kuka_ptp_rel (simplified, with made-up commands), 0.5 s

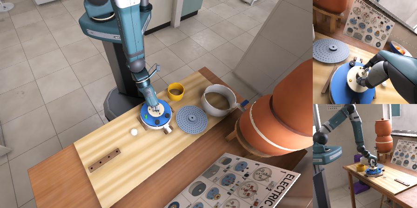R joints -45 46 129 -34 20, 370 344 108, -11 19 -98, 88 48 0, 14, tips 15 26 124, 15 65 126, 7 45 65. Torso joints 728. Base. Camera 732 419 748, -51 -10 -86, -23 97 2

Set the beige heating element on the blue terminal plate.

GRIP(28.0)
SET_thumb({thumb_x -0.5, thumb_y -12.2, thumb_z 0.7})
SET_index({index_x -0.5, index_y 15.8, index_z 1.3})
SET_middle({middle_x 0.1, middle_y 0.4, middle_z 2.8})
